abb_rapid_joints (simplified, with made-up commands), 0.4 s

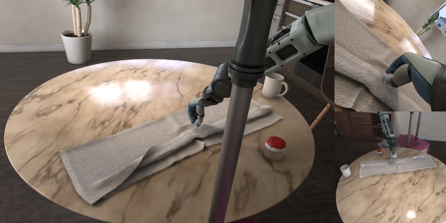R joints -32 21 37 118 -44 14 36, 510 467 792, -2 -5 -100, 38 92 -6, 12, tips 13 28 104, 17 47 102, 3 58 103, -11 63 103, -23 64 92. Camera -310 122 1337, 75 43 -50, 52 -85 5
MoveAbsJ [-32.0,20.7,37.2,118.4,-44.4,14.4,36.3], v10, fine, tool0;
g_MoveTo 12.2;
Set_thumb [13.5,27.8,103.9];
Set_index [17.1,47.5,101.7];
Set_middle [3.3,57.7,103.4];
Set_ring [-10.8,63.3,102.5];
Set_little [-23.0,64.4,92.1];

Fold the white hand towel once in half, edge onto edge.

MoveAbsJ [-32.6,18.4,42.8,118.6,-41.2,16.0,33.4], v200, fine, tool0;
g_MoveTo 36.2;
Set_thumb [12.6,14.8,104.3];
Set_index [17.6,63.2,105.7];
Set_middle [3.3,63.2,105.3];
Set_ring [-10.8,63.8,102.4];
Set_little [-23.0,65.5,92.0];
